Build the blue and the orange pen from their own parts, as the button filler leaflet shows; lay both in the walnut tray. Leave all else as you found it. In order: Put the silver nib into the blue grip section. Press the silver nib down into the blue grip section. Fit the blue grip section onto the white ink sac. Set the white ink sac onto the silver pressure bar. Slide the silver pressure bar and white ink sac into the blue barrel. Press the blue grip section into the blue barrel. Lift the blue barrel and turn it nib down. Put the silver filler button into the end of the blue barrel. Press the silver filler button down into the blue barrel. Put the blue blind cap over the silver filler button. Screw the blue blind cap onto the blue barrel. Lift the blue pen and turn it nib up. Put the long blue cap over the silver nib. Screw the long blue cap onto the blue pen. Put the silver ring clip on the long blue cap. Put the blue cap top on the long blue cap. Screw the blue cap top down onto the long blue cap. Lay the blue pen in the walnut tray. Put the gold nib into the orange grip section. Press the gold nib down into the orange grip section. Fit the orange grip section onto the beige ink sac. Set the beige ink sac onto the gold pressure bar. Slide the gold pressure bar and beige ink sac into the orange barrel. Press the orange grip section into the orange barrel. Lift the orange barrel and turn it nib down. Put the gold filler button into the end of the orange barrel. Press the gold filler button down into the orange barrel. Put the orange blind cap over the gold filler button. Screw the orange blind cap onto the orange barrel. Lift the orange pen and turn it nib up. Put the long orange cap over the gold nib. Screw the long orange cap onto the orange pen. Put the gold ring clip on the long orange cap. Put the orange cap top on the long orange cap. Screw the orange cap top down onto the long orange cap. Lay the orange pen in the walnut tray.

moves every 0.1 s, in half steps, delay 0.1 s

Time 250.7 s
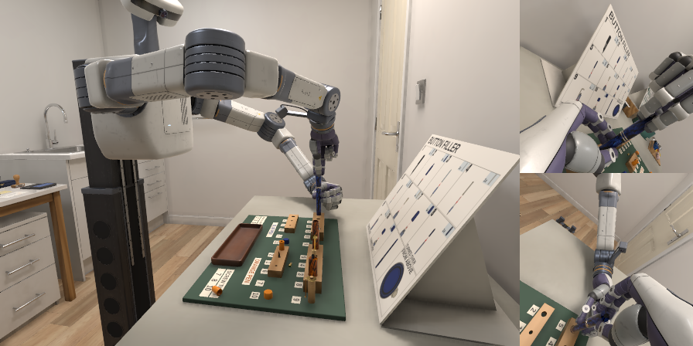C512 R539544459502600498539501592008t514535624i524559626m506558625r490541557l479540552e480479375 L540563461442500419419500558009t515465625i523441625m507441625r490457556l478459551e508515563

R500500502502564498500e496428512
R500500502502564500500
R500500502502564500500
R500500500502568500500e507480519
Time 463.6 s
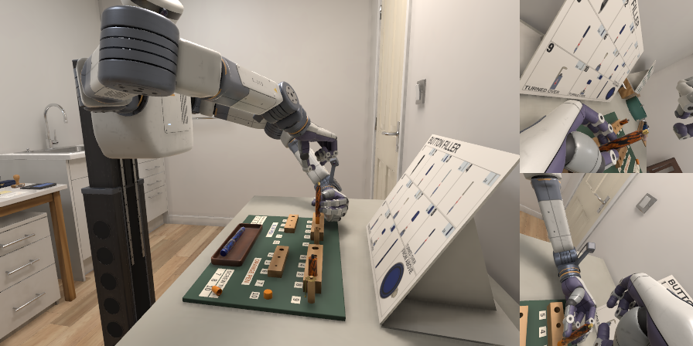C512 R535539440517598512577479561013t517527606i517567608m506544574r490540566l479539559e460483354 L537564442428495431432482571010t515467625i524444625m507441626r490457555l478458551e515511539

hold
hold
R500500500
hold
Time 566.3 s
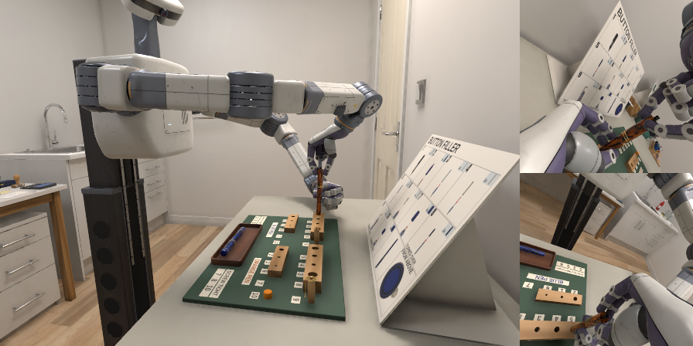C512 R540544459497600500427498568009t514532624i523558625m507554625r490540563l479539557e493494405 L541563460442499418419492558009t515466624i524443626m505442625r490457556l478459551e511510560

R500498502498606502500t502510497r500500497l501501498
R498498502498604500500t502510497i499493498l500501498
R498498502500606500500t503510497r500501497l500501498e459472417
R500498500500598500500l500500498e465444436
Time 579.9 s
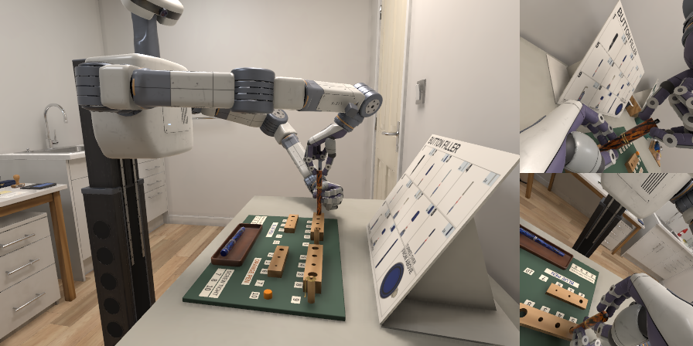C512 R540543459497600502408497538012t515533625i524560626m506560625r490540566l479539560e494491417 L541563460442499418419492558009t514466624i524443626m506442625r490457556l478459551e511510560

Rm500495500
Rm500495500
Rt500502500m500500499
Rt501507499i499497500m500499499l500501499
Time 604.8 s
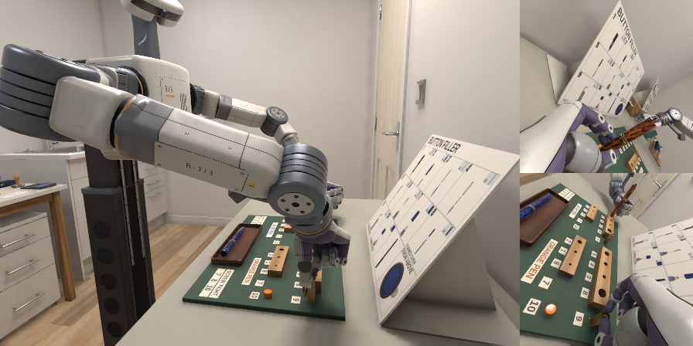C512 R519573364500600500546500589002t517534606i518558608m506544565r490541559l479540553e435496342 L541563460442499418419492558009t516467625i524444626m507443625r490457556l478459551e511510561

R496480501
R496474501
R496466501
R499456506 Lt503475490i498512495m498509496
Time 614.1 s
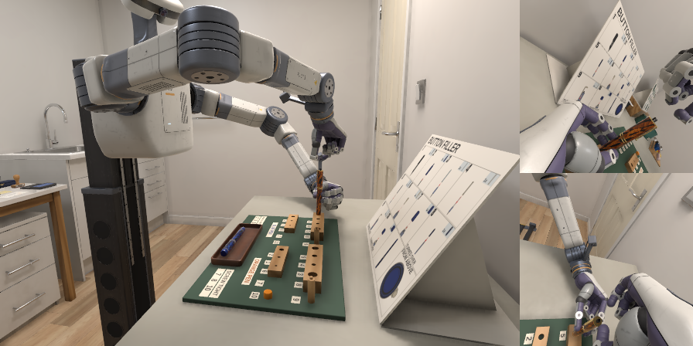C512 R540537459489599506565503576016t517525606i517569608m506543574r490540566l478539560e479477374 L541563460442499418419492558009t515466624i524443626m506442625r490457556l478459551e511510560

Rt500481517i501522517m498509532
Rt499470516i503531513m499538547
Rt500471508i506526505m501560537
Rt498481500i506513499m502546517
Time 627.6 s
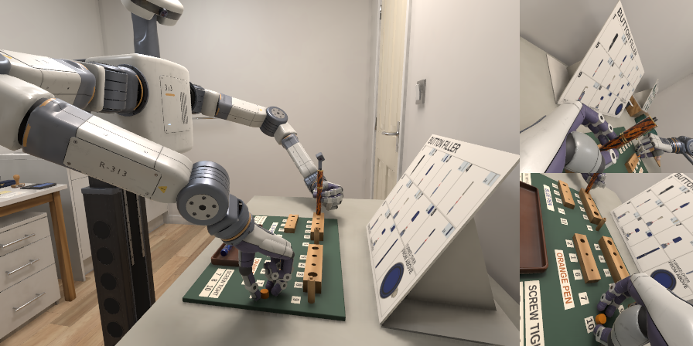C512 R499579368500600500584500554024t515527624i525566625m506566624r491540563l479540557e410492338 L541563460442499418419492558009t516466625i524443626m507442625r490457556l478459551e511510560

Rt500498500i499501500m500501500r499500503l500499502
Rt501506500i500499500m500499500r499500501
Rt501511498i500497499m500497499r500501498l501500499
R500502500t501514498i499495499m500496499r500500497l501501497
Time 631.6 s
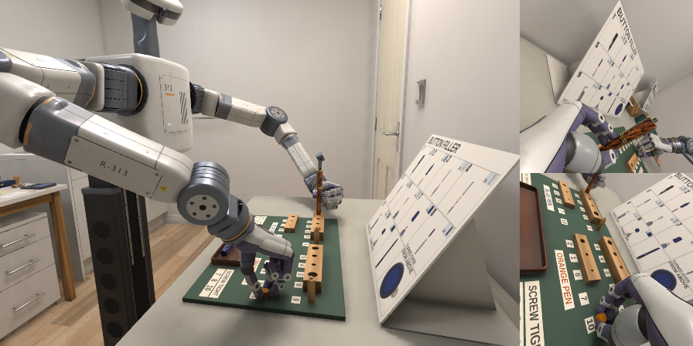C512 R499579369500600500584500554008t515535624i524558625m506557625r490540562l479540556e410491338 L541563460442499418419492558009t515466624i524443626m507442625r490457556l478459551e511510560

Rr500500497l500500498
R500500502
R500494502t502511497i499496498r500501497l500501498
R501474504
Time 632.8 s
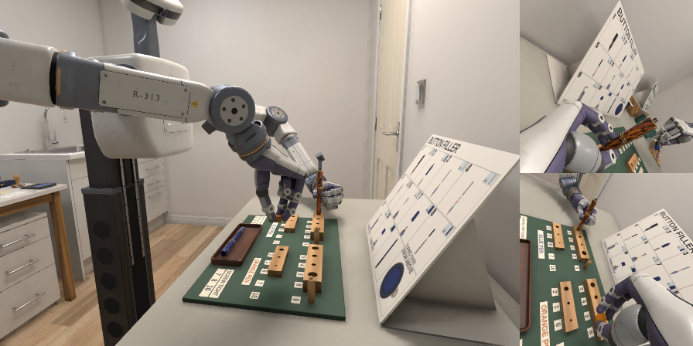C512 R507548386500600500582500557007t515535624i524558625m506556625r490542556l478541551e412487338 L541563460442499418419492558009t515466624i524443626m507442625r490457556l478459551e511510560

R548450602500494500500e589474513
R547460606502494500500e598478522
R549464608502492500500e605478531
R549470608500494498500e603478539 Lt504476491
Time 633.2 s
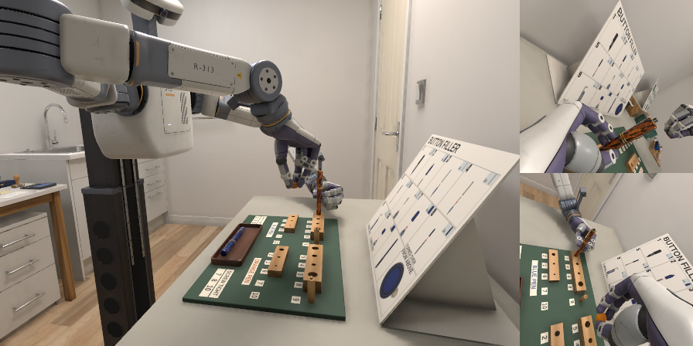C512 R517538408500600500579500561007t515535624i524558625m506556625r490542556l478541551e432481341 L541563460442499418419492558009t515466624i524443626m507442625r490457556l478459551e511510560

R551476610500494498500e602474547
R549480610500494500500
R549484606500494500500
R546488598
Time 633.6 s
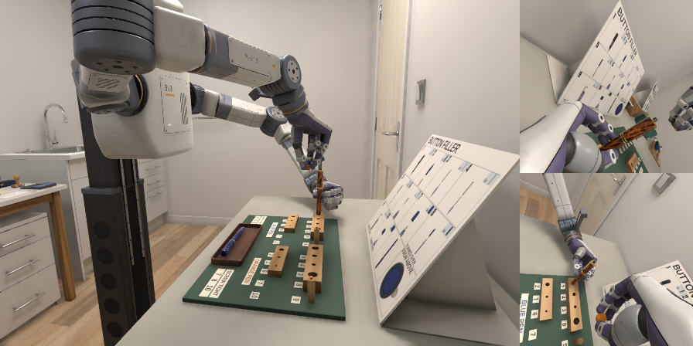C512 R527533431499600500576501565007t515535624i524558625m506556625r490542556l478541551e454476351 L541563460442499418419492558009t515466625i524443626m507442625r490457556l478459551e511510560

R540492589502496498500
R535494580502496498500e562492560
R532498571e554488558
R530504561e545498551
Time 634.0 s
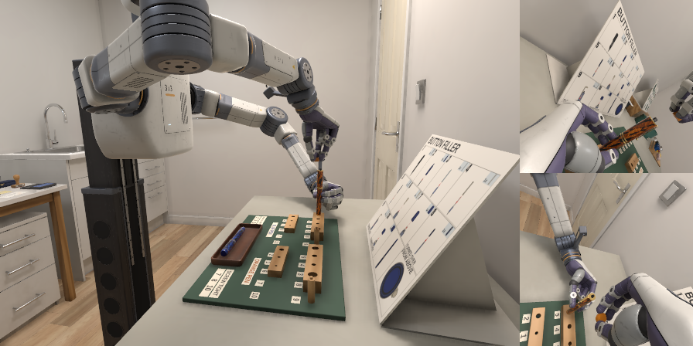C512 R536531449500600500574500567007t515535624i524558625m506556625r490542556l478541551e470475363 L541563460442499418419492558009t515466625i524443626m507442625r490457556l478459551e511510560

R523508550e534502541
R515510535e524504530
R508510517500498500500
R503508507
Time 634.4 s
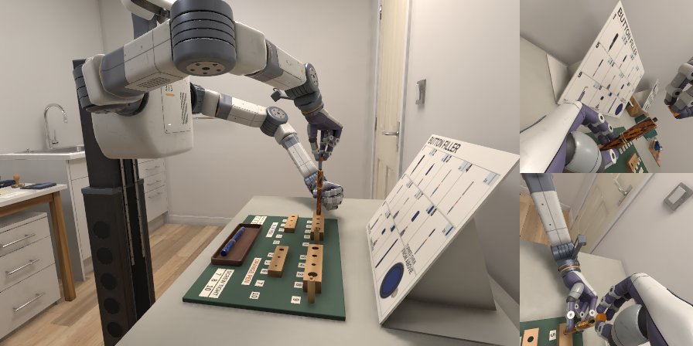C512 R540533459500600500574500567007t515535624i524558625m506556625r490542556l478541551e477474373 L541563460442499418419492558009t515466625i524443626m507442625r490457556l478459551e511510560

hold
hold
hold
R499508496
R499516494t500510497m500497498r500501500
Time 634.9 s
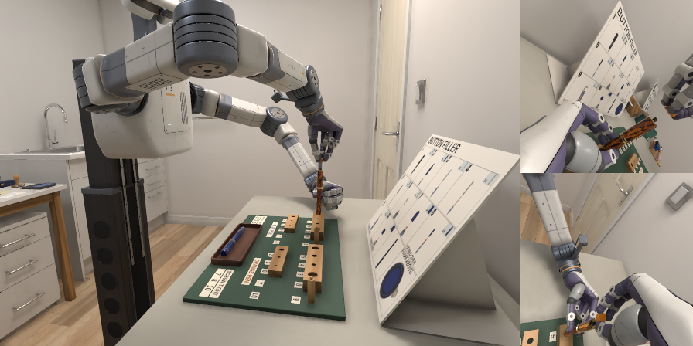C512 R540534459500600500574500568007t515535624i524558625m506556625r490542556l478541551e478475373 L541563460442499418419492558009t515466625i524443626m507442625r490457556l478459551e511510560

R499520494
R501516496
hold
R500504500
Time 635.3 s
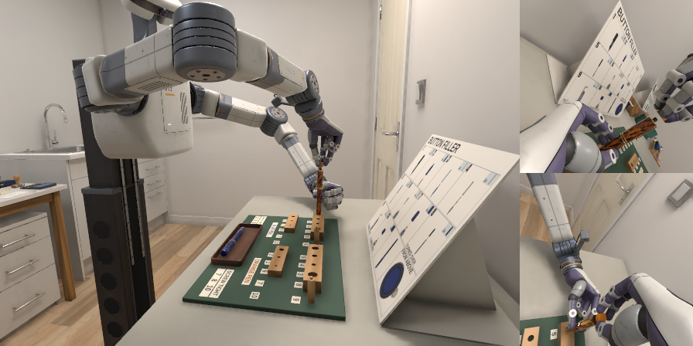C512 R540537458500600500574500568007t514535624i524558625m506556625r490543556l478541551e478477373 L541563460442499418419492558009t515466625i524443626m507442625r490457556l478459551e511510560

hold
hold
R498500502
hold
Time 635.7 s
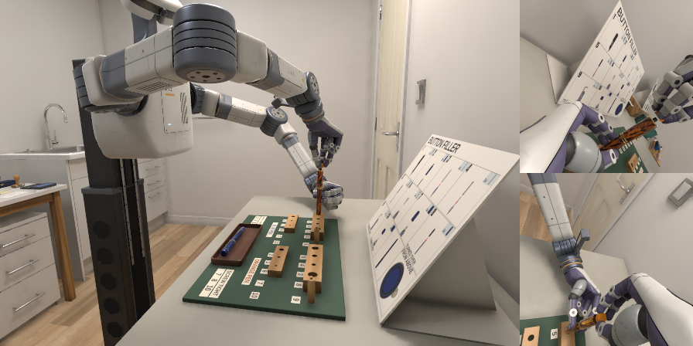C512 R540537458500600500574500568007t514535624i524558625m506556625r490543556l478541551e478477373 L541563460442499418419492558009t515466625i524443626m507442625r490457556l478459551e511510560

hold
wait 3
R500502500
R500506500
R500508500
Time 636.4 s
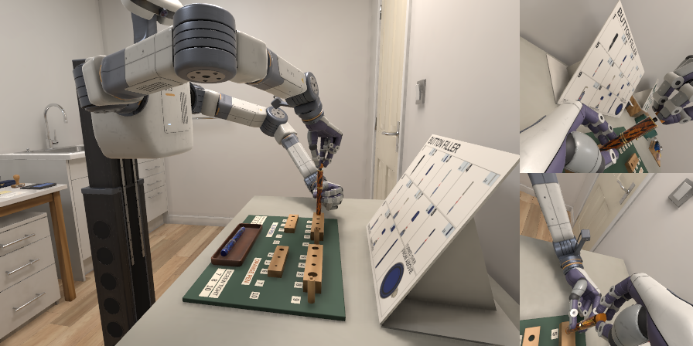C512 R540538458500600500574500568007t514535624i524558625m506556625r490543556l478541551e478477373 L541563460442499418419492558009t515466625i524443626m507442625r490457556l478459551e511510560

R500506500
hold
hold
R498500500498534500500e504520503
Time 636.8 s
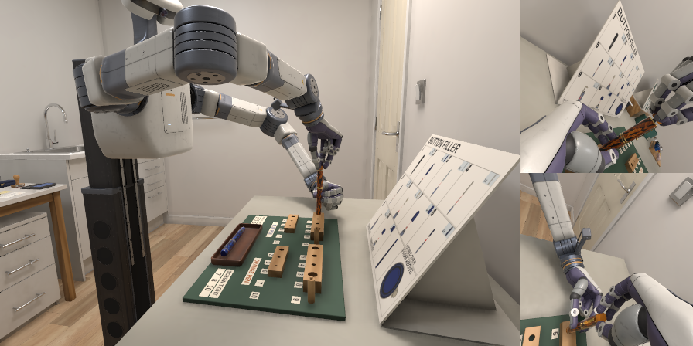C512 R540539458500600500574500568007t514535624i524558625m506556625r490543556l478541551e478478373 L541563460442499418419492558009t515466625i524443626m507442625r490457556l478459551e511510560

R498502500498566500500e509540507
R500500500500586500500
R502500500500592500500
R502500502500596498500
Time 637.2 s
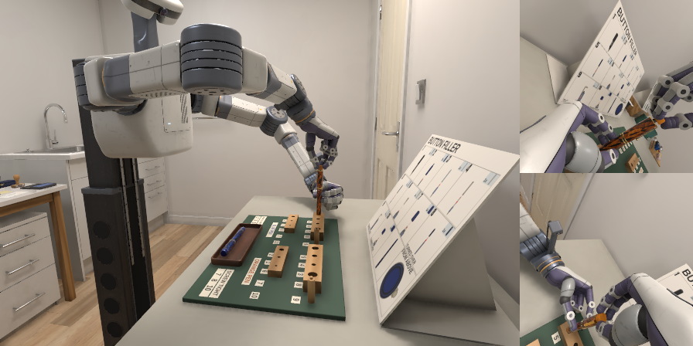C512 R540539458499600500596501526007t513535624i524558625m506557625r490543556l478541551e480483375 L541563460442499418419492558009t515466625i524443626m507442625r490457556l478459551e511510560

R502500502498598498500e538492570
R500500500498600500500
R500500500498600502500e536488586
R500500500498600500500
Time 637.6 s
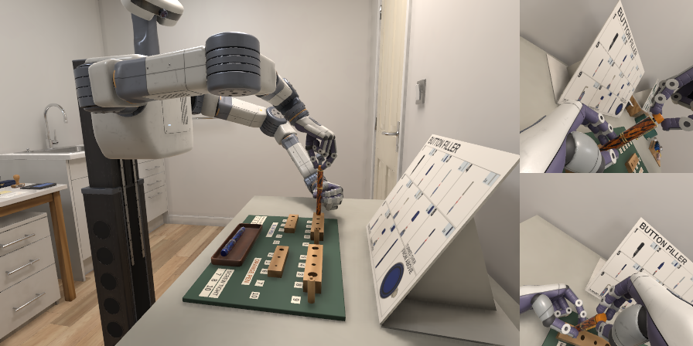C512 R540539458500600501591500458007t513536624i524558625m506557625r490543556l478541551e487482388 L541563460442499418419492558009t515466625i524443626m507442625r490457556l478459551e511510560

R500500500498598500500t503509498m500497499e526480589
R500502500498572502500t501504499i500497499m500498500e516468571
R500498500498534500500t500499500i500501500m500501500
R498500500500510500500t500498500i500503500m500502500
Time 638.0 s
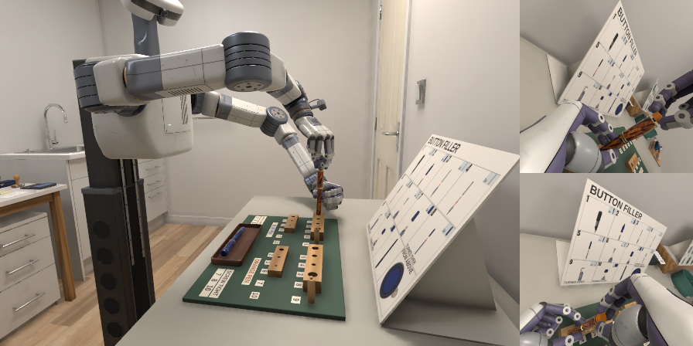C512 R540539458500600500552500414008t514535624i524558625m506557625r490543556l478541551e493478405 L541563460442499418419492558009t515466625i524443626m507442625r490457556l478459551e511510560

Rt500496500i500505500m500504500
Rt500496500i500504500m500504500
Ri500504500m500504500
Rt501499500m500503500r500498504l501498503
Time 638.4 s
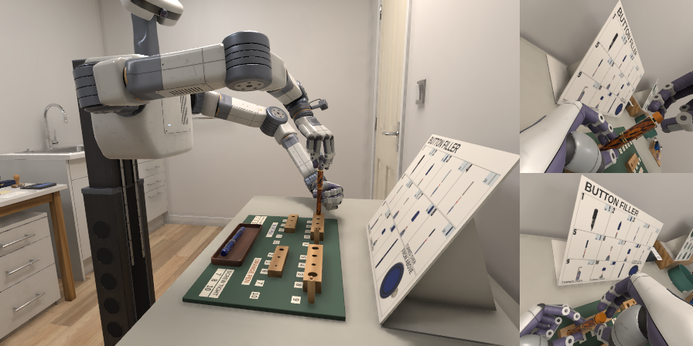C512 R540539458500600500550500413016t513531624i524563625m506561625r490543556l478541551e493478406 L541563460442499418419492558009t515466625i524443626m507442625r490457556l478459551e511510560

Rt501499500r500499504l500498505
R500500498500472500500t501499500r500500505l500499504
R502500498500428500500t501499500m501501500r500499505l500499505
R500498498500400500500r500499505e474480417
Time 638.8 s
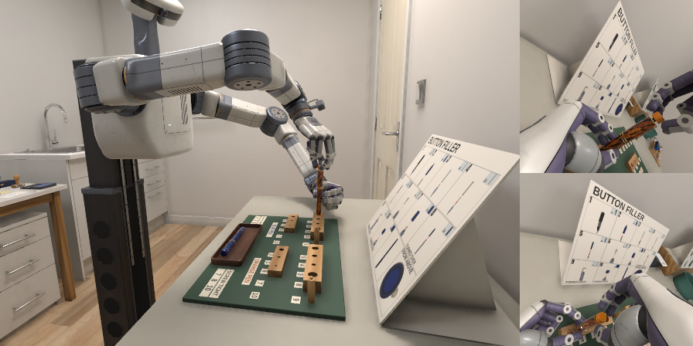C512 R540539458500600500562500422020t514530624i524564625m506564625r490542561l478540555e492478404 L541563460442499418419492558009t515466625i524443626m507442625r490457556l478459551e511510560

R498498500500392500500r500498503l501500503
R498500500500390500500r500500502e461492407
R500500500502390500500r500500501l500500501
R500498500502394500500l500500501
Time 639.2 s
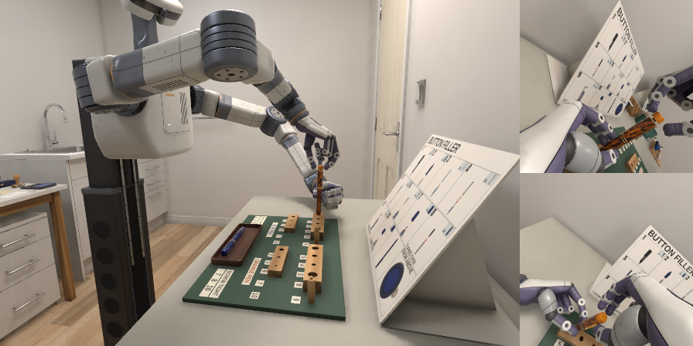C512 R540539458499600499600501498020t515529624i524565625m507564625r490540566l479539559e484475382 L541563460442499418419492558009t515466625i524443626m507442625r490457556l478459551e511510560

R500500498502402500500e466498445
R502498500502416498500
R504496501502452498500e486492482
R502500500502482498500
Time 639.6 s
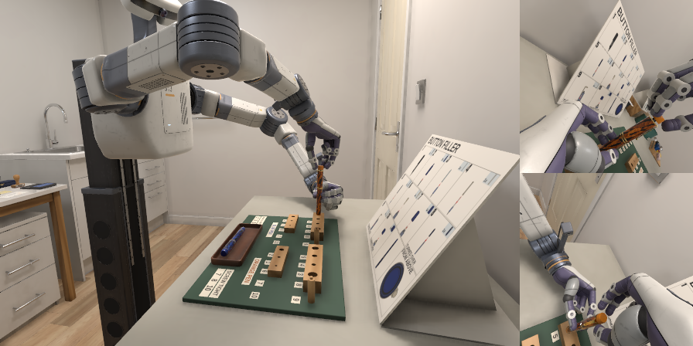C512 R540539458500600500586500550020t515529624i524565625m507564625r490540566l479539560e479475375 L541563460442499418419492558009t515466625i524443626m507442625r490457556l478459551e511510560

R500500500
hold
hold
R502506502500496502500
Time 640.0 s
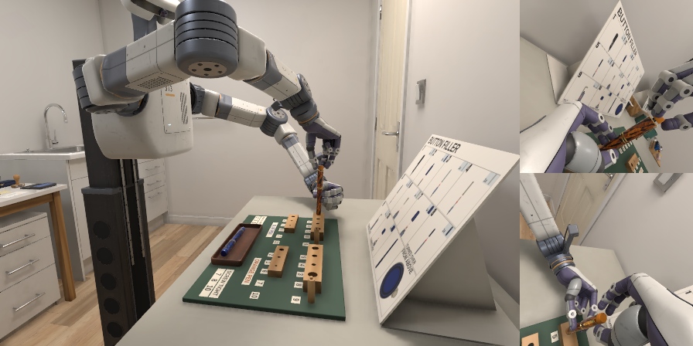C512 R540539458501600500585499553020t515529624i524565625m507564625r490540566l479539560e478475374 L541563460442499418419492558009t515466625i524443626m507442625r490457556l478459551e511510560

R502510502502490502500
R502508502503484505500
R502502500503474505500
R500500500502454502500
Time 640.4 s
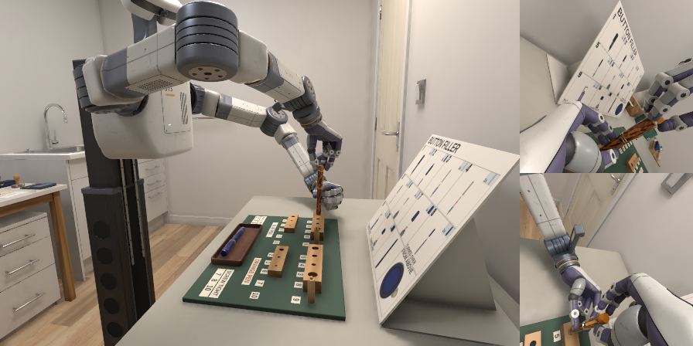C512 R540540459498600502578501563020t515529624i524565625m507564625r490540566l479539560e479477374 L541563460442499418419492558009t515466625i524443626m507442625r490457556l478459551e511510560

R500500500502436500500
R500500498502426500500
R502500500502420498500
R500502500502416498500
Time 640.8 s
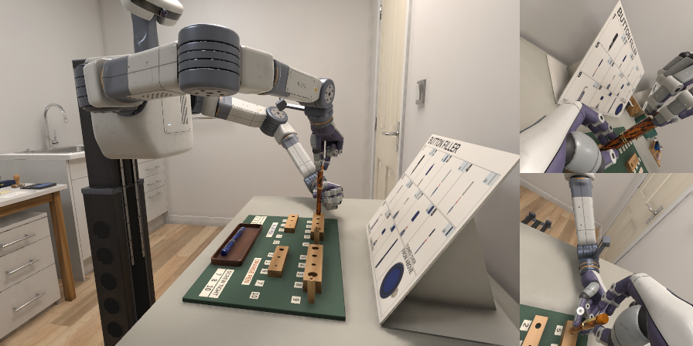C512 R540540458496600501544500590020t515529624i524565625m507564625r490540566l479539560e479483374 L541563460442499418419492558009t515466625i524443626m507442625r490457556l478459551e511510560

R500502500504408499500
R500500500504400499500
R500500502503398496500
R500500502503398496500e542500601
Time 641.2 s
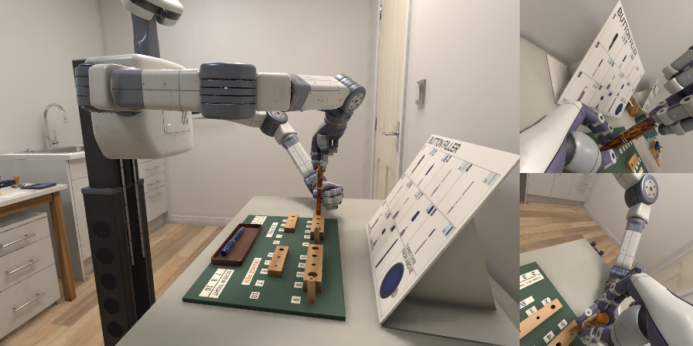C512 R540540458497600502478497597020t515529624i524565625m507564625r490540566l479539560e485493384 L541563460442499418419492558009t515466625i524443626m507442625r490457556l478459551e511510560

R500500502502398498500
R500498500502402498500
R500500500500434498500
hold
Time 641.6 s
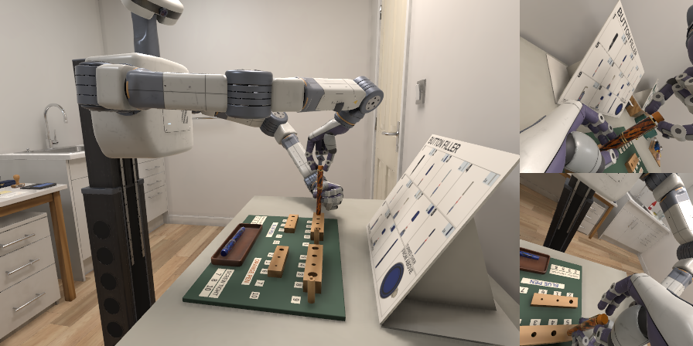C512 R540540459496600503420495560020t515529624i524565625m507564625r490540566l479539560e493493406 L541563460442499418419492558009t515466625i524443626m507442625r490457556l478459551e511510560

R501500496496494499500
Rt500504500i500495500m500495500
hold
Rt500504500i500494500m500495500
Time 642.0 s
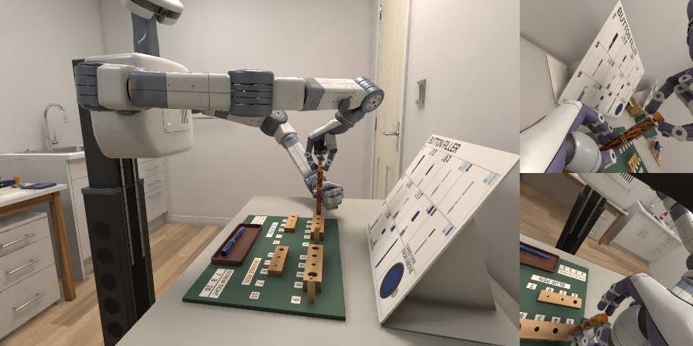C512 R540540458496600502417496556014t515532624i524561626m507561625r490540566l479539560e494492411 L541563460442499418419492558009t515466625i524443626m507442625r490457556l478459551e511510560

Rt500504500i500494500m500495500
Rt500499500i500494500m500495500
R500500500t500501500i499498500m500499500
Rt501506498i499498499m499499499l500500499
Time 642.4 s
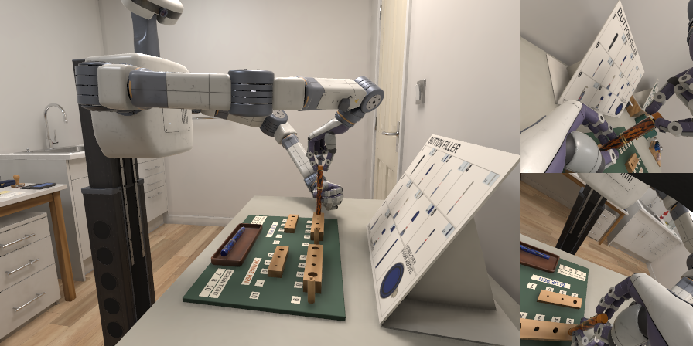C512 R540540459496600502417496556011t515531625i524557626m507557626r490540566l479539560e494492411 L541563460442499418419492558009t515466625i524443626m507442625r490457556l478459551e511510560

Rt501512496i499498498m499498498r500500497l500500497
R500500500500506500500t502514496i499495498m500496498l501500497
R500502500498540500500t501511497i499494498m500495498r500500497e489504448
R500502498498582500500r500500497l501501498
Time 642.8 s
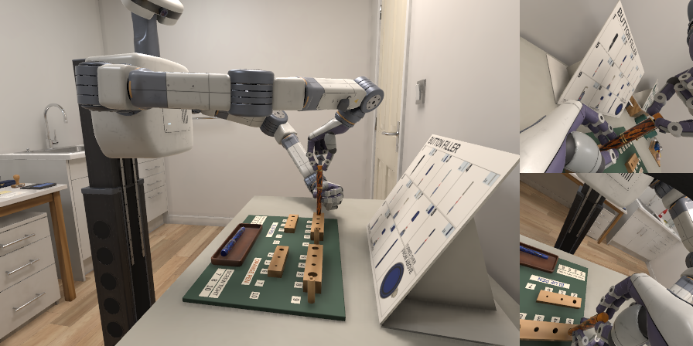C512 R540540459497600501424497565009t515534624i524558626m506558625r490540563l479539557e493492407 L541563460442499418419492558009t515466625i524443626m507442625r490457556l478459551e511510560

R501500496498604502500l501501498e463506377
R500498498498612502500m500494497r500500497l500500498
R498498500498610502500t503510497r500500497l500500498
R498500502498606502500e456476413
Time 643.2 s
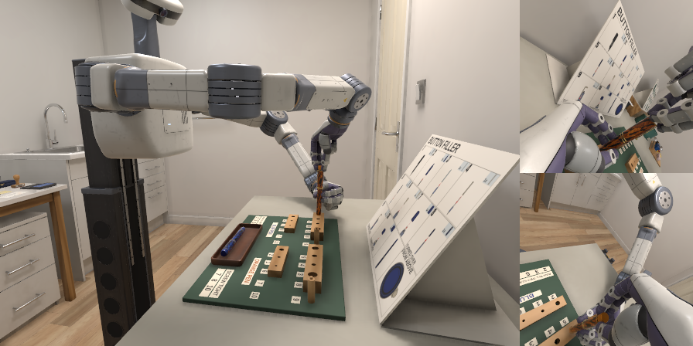C512 R540540458497600501490499599008t514534624i524556625m507558625r490540560l479540554e485493384 L541563460442499418419492558009t515466625i524443626m507442625r490457556l478459551e511510560

R500500502498598500500r500501497l500501498e463448432
R500500500500588500500
R500498500500580500500
R500500500498578502500r499501499l500501499e489432492
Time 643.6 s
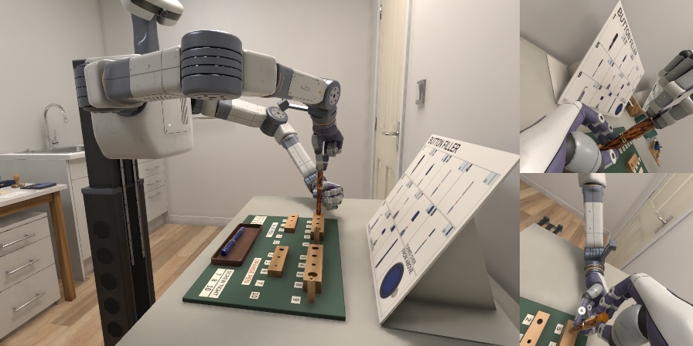C512 R540540458497600501547500589008t514534624i524556625m507558625r490541557l479541552e480485375 L541563460442499418419492558009t515466625i524443626m507442625r490457556l478459551e511510560

R500500502498576502500e497450504
R498500502498576502500e503498505
R500500500498584502500t504510497r500502499e512538512
R502500498498594502500e524534532
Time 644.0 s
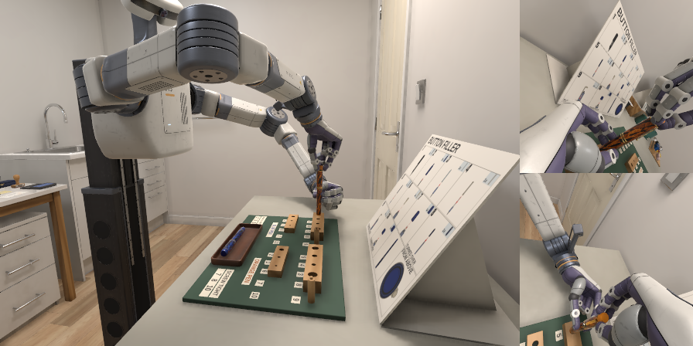C512 R540540459496600501586502551008t514534624i524556625m507558625r490542556l478542551e479477374 L541563460442499418419492558009t515466625i524443626m507442625r490457556l478459551e511510560

R502500500498604502500
R502498502496610501500
R502500502494612501500
R500500502494608501500t502509497m499496498e541496595
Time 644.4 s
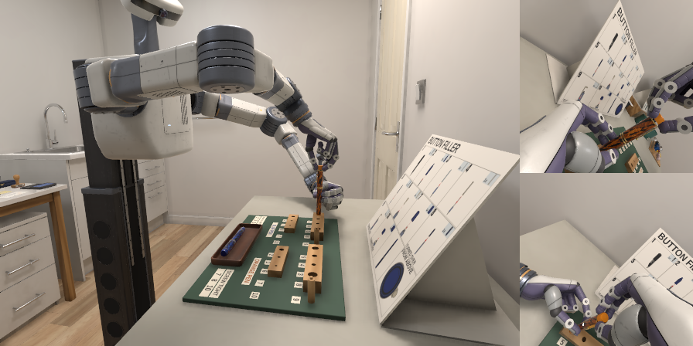C512 R540540459497600503598504479008t515534624i524557625m507557625r490543556l478542551e485481383 L541563460442499418419492558009t515466625i524443626m507442625r490457556l478459551e511510561

R498500500496576501500t501504499i499498499m500498499
R500500500498534502500t500499500i500501500m500501500
Rt500497500i500503500m501503500
Rt500495500i500505500m500504500
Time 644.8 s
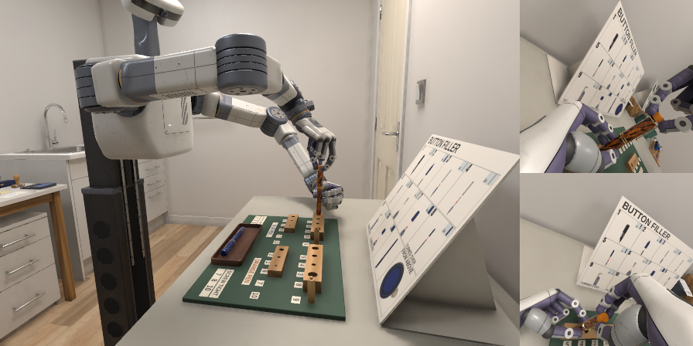C512 R540540459497600502579503439012t514532624i524558626m507559625r490543556l478542551e490481396 L541563460442499418419492558009t515466625i524443626m507442625r490457556l478459551e511510561

hold
Rt500499500i500505500m500503500r500499501l500499501
Rm500502500r500500503l500498504
R500500500500496500500m500502500r500499504l500499503
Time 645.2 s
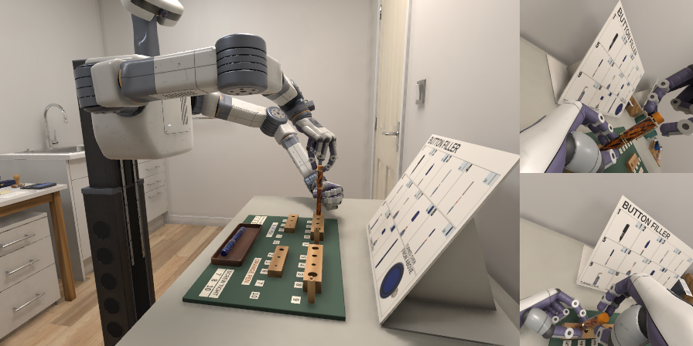C512 R540540459497600502579504439019t514529624i524563625m507563625r490543556l478541552e490481396 L541563460442499418419492558009t515466625i524443626m507442625r490457556l478459551e511510561

R500500500502464500500t501500500r500497505l501498503
R500500498502420500500r500498506l501499504
R499500496504394499500r500500504e462498414
R498500498505388497500r500501503l500501503
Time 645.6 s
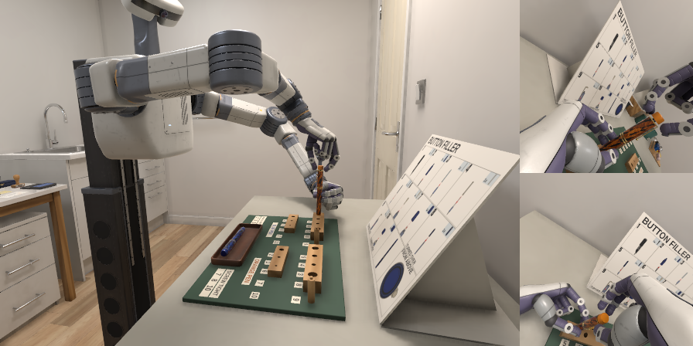C512 R540540459496600501596504472020t515530624i524564625m507564625r490540563l479539557e488481390 L541563460442499418419492558009t515466625i524443626m507442625r490457556l478459551e511510561

R498498500505396497500r500500502l500500502
R500500500505404497500e469498451
R502500500505420497500
R502498500504458499500
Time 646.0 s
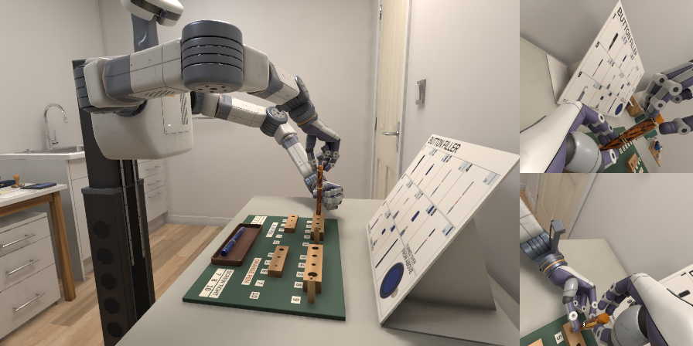C512 R540540459497600501590502543020t515530624i524564625m507564625r490541566l478539559e480481375 L541563460442499418419492558009t515466625i524443626m507442625r490457556l478459551e511510561

R500498500502486500500
hold
hold
R500500500502470500500e497492495
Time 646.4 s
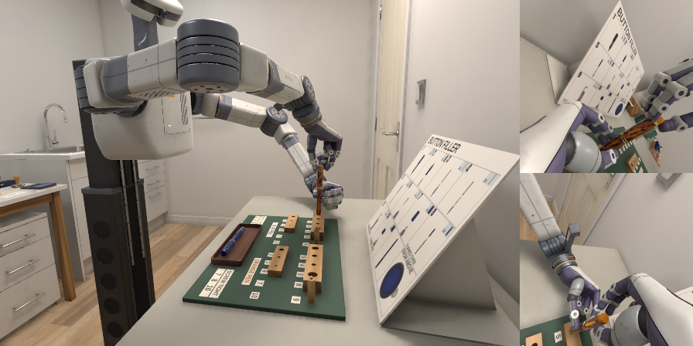C512 R540540459497600502584502554020t515530624i524564625m507564625r490541566l478539559e479482373 L541563460442499418419492558009t515466625i524443626m507442625r490457556l478459551e511510561

R500500500502438498500
R502500498502422498500
R500502500502420498500e509538509
R500500500504420499500
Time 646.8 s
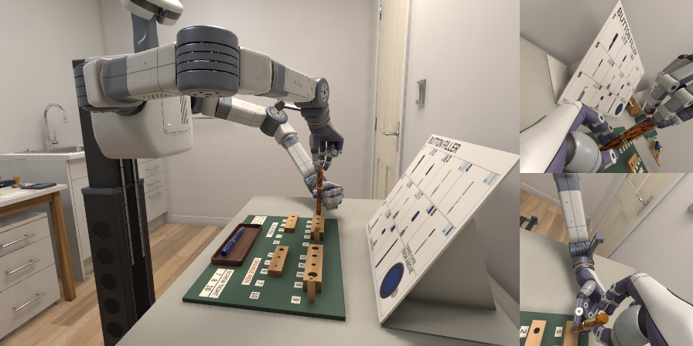C512 R540540458496600501555501584020t515530624i524564625m507564625r490541566l478539559e479484373 L541563460442499418419492558009t515466625i524443626m507442625r490457556l478459551e511510560

R500500500502412498500e521538535
R500500500502402498500
R502500502505394497500
R500502502504390499500e544512599
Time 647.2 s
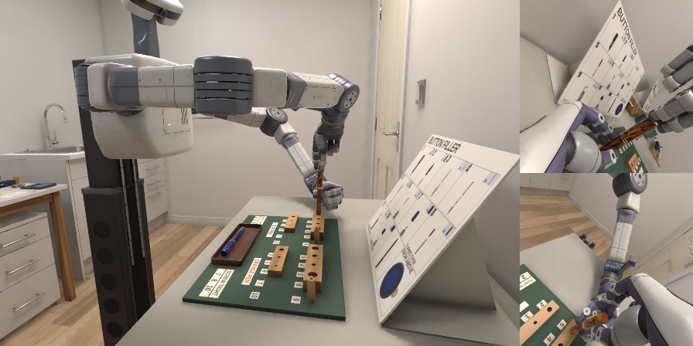C512 R540540458497600501491498600020t515530624i524564625m507564625r490541566l478539559e483492381 L541563460442499418419492558009t515466625i524443626m507442625r490457556l478459551e511510560

R500500502502390498500
R500498500503390496500
R498500502502414498500
R500500500500456500500
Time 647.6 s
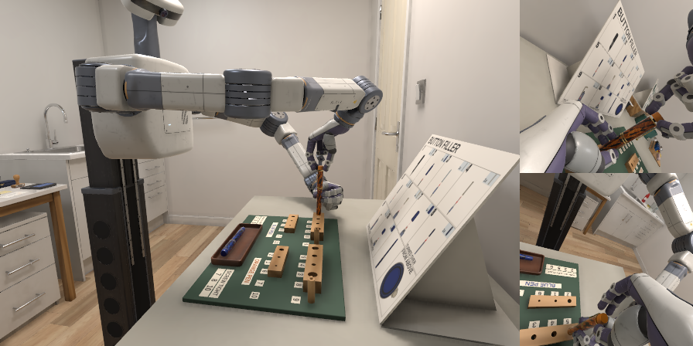C512 R540540459497600503424495564020t515530624i524564625m507564625r490541566l478539559e492493403 L541563460442499418419492558009t515466625i524443626m507442625r490457556l478459551e511510560

hold
R501500496
Rt500503501i500495500m500495500
hold
